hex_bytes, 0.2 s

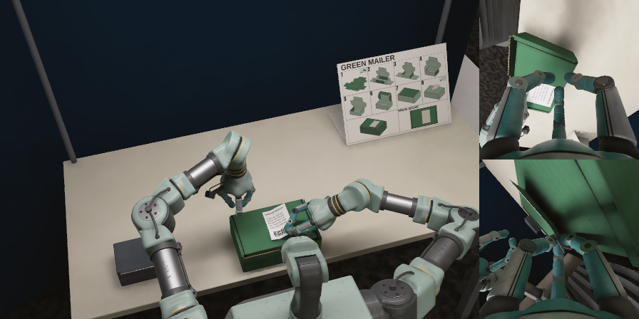R 90 1304 1013, -81 59 -2, 31 40 -86, 0, tips 0 -6 146, 6 4 147, -6 2 145. L -60 1235 1048, -1 100 1, -92 -1 40, 18, tips 0 18 144, 14 -8 143, -15 -8 143. Base. Camera 1409, -3 70 71, 100 4 0

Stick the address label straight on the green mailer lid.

8048007FD800800800DD18008008008008008008008008006B66768AF7EC7E29BCF0E8007FF80B8007F980D8017F980C800800800
